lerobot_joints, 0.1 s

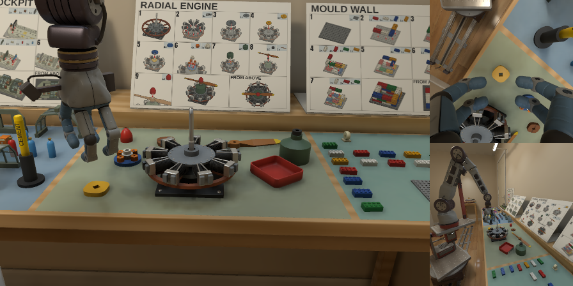R joints -45 21 134 0 25 -46, 561 276 79, 1 1 -100, -3 100 1, 44, tips 18 -30 131, 18 30 130, -18 30 131, -18 -30 131. Torso joints 393. Base. Camera 390 -319 355, 55 74 -40, 81 -59 2
{"j1.pos": -45.3, "j2.pos": 21.1, "j3.pos": 133.8, "j4.pos": -0.1, "j5.pos": 24.6, "j6.pos": -46.3, "grip.pos": 35, "thumb_x.pos": 18.3, "thumb_y.pos": -30.1, "thumb_z.pos": 130.9, "index_x.pos": 18.4, "index_y.pos": 29.9, "index_z.pos": 130.3, "middle_x.pos": -18.4, "middle_y.pos": 30.1, "middle_z.pos": 131.0, "ring_x.pos": -18.4, "ring_y.pos": -30.2, "ring_z.pos": 130.5, "t1.pos": 392.9, "forward.pos": 0.0, "left.pos": 0.0, "turn_left.pos": 0.0}

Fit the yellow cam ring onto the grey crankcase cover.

{"j1.pos": -44.9, "j2.pos": 24.2, "j3.pos": 134.3, "j4.pos": -0.1, "j5.pos": 21.1, "j6.pos": -46.9, "grip.pos": 35, "thumb_x.pos": 18.3, "thumb_y.pos": -30.0, "thumb_z.pos": 131.4, "index_x.pos": 18.4, "index_y.pos": 29.9, "index_z.pos": 130.2, "middle_x.pos": -18.4, "middle_y.pos": 29.9, "middle_z.pos": 131.1, "ring_x.pos": -18.4, "ring_y.pos": -30.8, "ring_z.pos": 130.6, "t1.pos": 392.9, "forward.pos": -0.1, "left.pos": 0.1, "turn_left.pos": 0.0}
